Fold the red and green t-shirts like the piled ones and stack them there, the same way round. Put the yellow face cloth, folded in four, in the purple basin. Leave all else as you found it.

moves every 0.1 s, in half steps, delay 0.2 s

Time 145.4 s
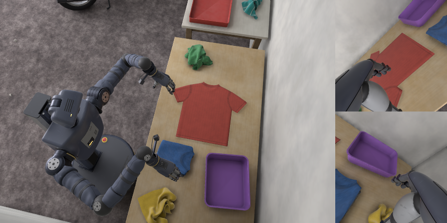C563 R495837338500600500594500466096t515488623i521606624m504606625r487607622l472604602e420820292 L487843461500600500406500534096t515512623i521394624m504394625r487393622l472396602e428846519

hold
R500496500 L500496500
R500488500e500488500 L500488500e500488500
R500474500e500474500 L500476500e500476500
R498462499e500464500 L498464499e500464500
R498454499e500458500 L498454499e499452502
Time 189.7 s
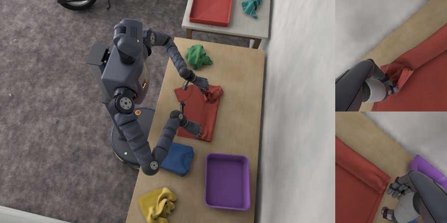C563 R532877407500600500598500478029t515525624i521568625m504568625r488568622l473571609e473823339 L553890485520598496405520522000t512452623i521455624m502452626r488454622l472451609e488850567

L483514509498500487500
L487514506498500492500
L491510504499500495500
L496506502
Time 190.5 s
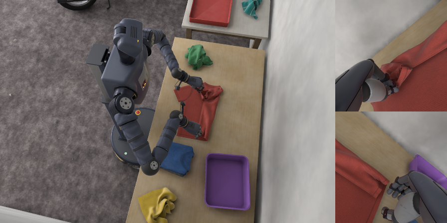C563 R532877407500600500598500478029t515525624i521568625m504568625r488568622l473571609e473823339 L548893488533594493408534521000t512452623i521456624m502451626r488454622l472451609e479849572

R506502501r500497500l500497500
R512506503t500509498i500496499m500498499e511496504
R521510503t500502500i500497500m500497500
R527514505500502500500t500506499i500497500m500498500
R529520506t501516496i500491498m500495499
R529524506t500501500i500499500m500499500
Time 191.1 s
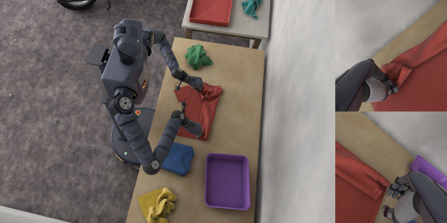C563 R535878407500600500598500478022t515530623i521566625m504567625r488566622l473568610e475823340 L548893488533594493408534521000t512452623i521456624m502451626r488454622l472451609e479849572

R525526505t501508498i500495499m500496499
R520528502t499490503i500505502m500502501
R515532502501500498500i500504501
R511534502
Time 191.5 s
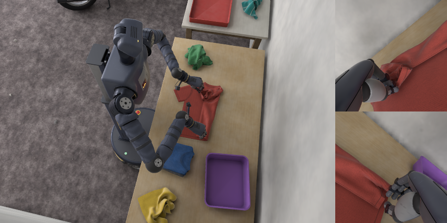C563 R540882408500600500597500477011t516537622i521561624m504564625r488566622l473568610e478826343 L548893488533594493408534521000t512452623i521456624m502451626r488454622l472451609e479849572

R506532501
R504530500
R502524501t500499500
R500516500
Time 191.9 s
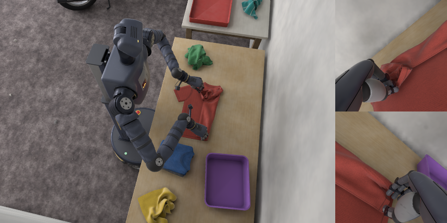C563 R544890408500600500597500477021t515529624i521565625m504565625r488566622l473568610e478829345 L548893488533594493408534521000t512452623i521456624m502451626r488454622l472451609e479849572

R500508500
hold
hold
hold
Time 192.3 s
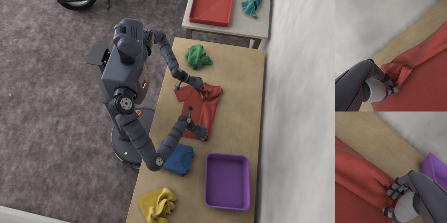C563 R544894409500600500597500477022t515528624i521565625m504565625r488566622l473568610e478831346 L548893488533594493408534521000t512452623i521456624m502451626r488454622l472451609e479849572

hold
R500502500
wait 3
R500502500
hold
hold
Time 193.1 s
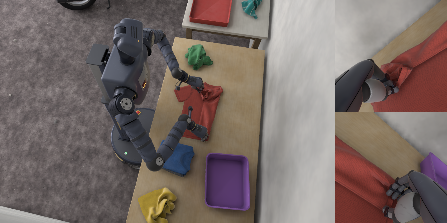C563 R544894409500600500597500477022t515528624i521565625m504565625r488566622l473568610e478831346 L548893488533594493408534521000t512452623i521456624m502451626r488454622l472451609e479849572

hold
R500502500
hold
hold
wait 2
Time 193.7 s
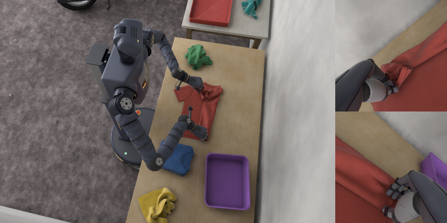C563 R544895409500600500597500477022t515528624i521565625m504565625r488566622l473568610e478831346 L548893488533594493408534521000t512452623i521456624m502451626r488454622l472451609e479849572

hold
R500502500
hold
R500502500
R500502500
R500504500
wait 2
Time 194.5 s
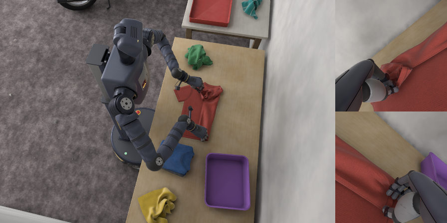C563 R544895409500600500597500477022t515528624i521565625m504565625r488566622l473568610e478831346 L548893488533594493408534521000t512452623i521456624m502451626r488454622l472451609e479849572

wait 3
Rt500505500i500496500m500495500r500494500l500495500
R498504499
Ri500496500m500495500r500494500l500494500
Rt500504500i500495500m500495500r500494500l500494500
Rt500504500m500495500r500494500l500494500
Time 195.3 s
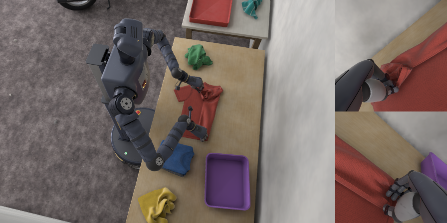C563 R544895409501600500597500477016t515531624i521562625m504562625r488561622l472564610e478831346 L548893488533594493408534521000t512452623i521456624m502451626r488454622l472451609e479849572

Rt500505500i500495500m500495500r500494500l500494500
Rt500505500i500495500m500495500r500494500l500494500
Rt500506500i500494500m500494500r500494500l500494500
Rt500507500i500494500m500494500r500494499l500494500
